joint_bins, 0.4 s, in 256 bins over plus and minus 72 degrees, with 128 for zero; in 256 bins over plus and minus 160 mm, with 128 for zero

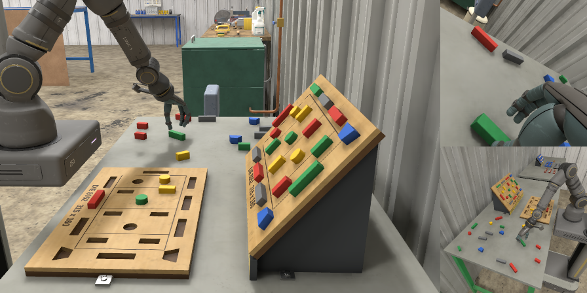R joints -25 29 20 120 39 -6 -49, 372 327 46, 0 0 -100, 66 75 0, 36, tips 13 15 104, 18 63 105, 3 64 105. Torso joints 593. Base. Camera 564 -933 433, -4 94 -34, 100 4 -1

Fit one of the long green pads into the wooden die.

129 130 130 128 127 126 128 104 128 131 128 128 126 128 128 126 128 128 128 128 128
